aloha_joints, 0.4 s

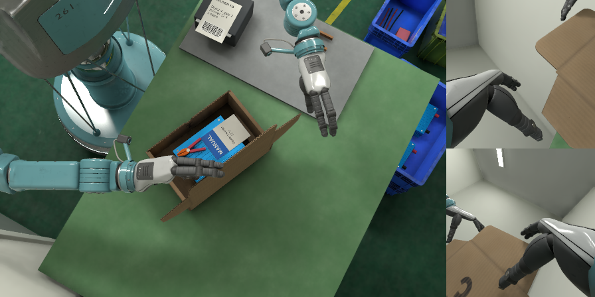R joints 31 36 -34 106 53 -4 -8, 576 -101 301, 71 57 -43, 33 27 90, 96, tips 15 -12 123, 21 106 124, 4 106 126. L joints 60 41 -64 81 -27 0 92, 673 153 248, 63 -43 -65, -54 36 -76, 96, tips 15 12 123, 21 -106 124, 4 -106 126. Torso joints 354. Base. Camera 729 -216 1408, -14 16 -98, 75 66 0
[1.044, 0.724, -1.117, 1.414, -0.472, -0.005, 1.598, 1.00, 0.015, 0.012, 0.123, 0.021, -0.106, 0.124, 0.004, -0.106, 0.126, 0.547, 0.627, -0.596, 1.850, 0.920, -0.064, -0.134, 1.00, 0.015, -0.012, 0.123, 0.021, 0.106, 0.124, 0.004, 0.106, 0.126, 0.354, 0.000, 0.000, 0.000]

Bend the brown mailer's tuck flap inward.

[1.044, 0.724, -1.117, 1.418, -0.470, -0.013, 1.596, 1.00, 0.015, 0.012, 0.123, 0.021, -0.106, 0.124, 0.004, -0.106, 0.126, 0.550, 0.640, -0.624, 1.834, 0.925, -0.028, -0.134, 1.00, 0.015, -0.012, 0.123, 0.021, 0.106, 0.124, 0.005, 0.107, 0.126, 0.354, 0.000, 0.000, 0.000]
